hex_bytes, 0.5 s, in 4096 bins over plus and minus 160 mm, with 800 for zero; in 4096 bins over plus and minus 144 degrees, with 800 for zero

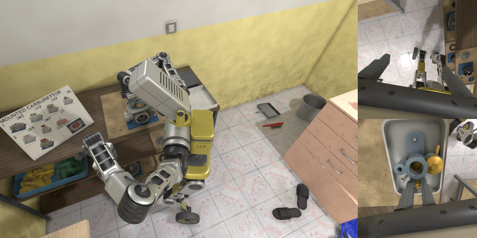R -325 882 881, 0 100 0, 53 0 -85, 16. L -314 780 379, 0 100 0, 5 0 100, 110. Base. Camera 1057, -1 76 65, 100 1 0

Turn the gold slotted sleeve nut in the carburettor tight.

8008008008017FF962FFF800800800800800800000800800800
